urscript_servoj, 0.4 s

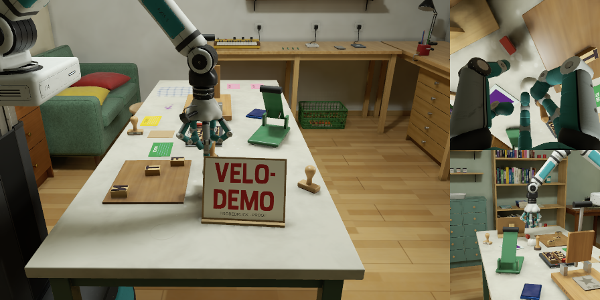R joints 9 44 97 0 40 -108, 611 -86 121, -1 0 -100, -15 99 0, 44, tips 0 -54 147, 25 -8 109, 11 15 146, -10 14 146, -25 -8 108. Torso joints 766. Base. Camera 688 -1095 558, -2 91 -40, 100 2 0
servoj([0.1554, 0.7616, 1.6952, 0.0010, 0.6899, -1.8787])
rq_move(185)
set_thumb([0.000, -0.054, 0.147])
set_index([0.025, -0.008, 0.109])
set_middle([0.011, 0.015, 0.146])
set_ring([-0.010, 0.014, 0.146])
set_little([-0.025, -0.008, 0.108])
set_torso([0.766])
set_base([0.000, 0.000, 0.0000])

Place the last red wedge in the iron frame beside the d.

servoj([0.2196, 0.8987, 1.6208, -0.0041, 0.6178, -1.8551])
rq_move(184)
set_index([0.026, -0.008, 0.109])
set_ring([-0.010, 0.015, 0.146])
set_base([0.000, 0.000, -0.0003])
